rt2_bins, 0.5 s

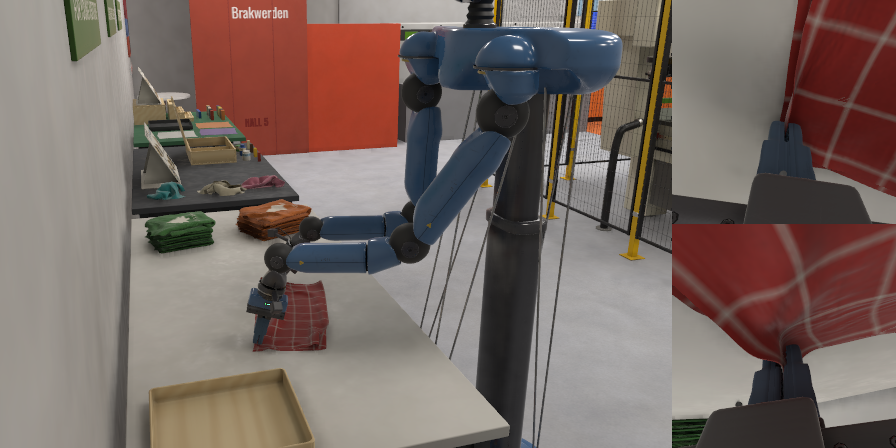R 511 -336 24, 55 -25 -80, 42 91 0, 6. L 607 8 25, 26 -6 -96, -94 21 -27, 2. Base. Camera 830 1440 800, -27 -91 -31, -96 29 0

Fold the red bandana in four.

0 129 126 127 128 128 128 216 132 130 126 128 128 126 218 128 128 128
